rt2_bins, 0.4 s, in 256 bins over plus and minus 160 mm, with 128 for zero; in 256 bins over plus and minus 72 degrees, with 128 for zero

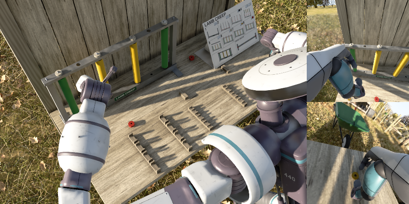R 532 -766 10, -1 0 -100, -50 -87 1, 22, tips 24 29 133, 25 88 135, 9 54 93. L 642 361 434, 20 -42 -88, -91 -42 0, 22, tips 24 -28 134, 25 -87 135, 9 -54 93. Base. Camera -106 581 1326, 51 -32 -80, -57 -82 -4

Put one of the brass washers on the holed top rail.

0 131 127 120 128 128 128 208 128 128 128 128 128 128 128 128 128 128 128 128 128 128 128 208 128 128 128 128 128 128 128 128 128 128 128 128
